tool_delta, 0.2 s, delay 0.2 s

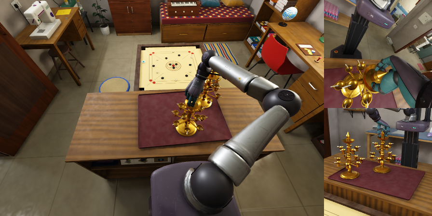R 177 630 493, -1 100 1, -55 1 -83, 36, tips 15 21 124, 23 72 125, 6 72 125, -10 40 66, -21 39 59. Base. Head -6 54. Camera 1718, 0 81 58, 100 0 0

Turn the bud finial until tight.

R499501500499501385499t500500500i500500500m500500500r500500500l500500500 B500500500 E500500
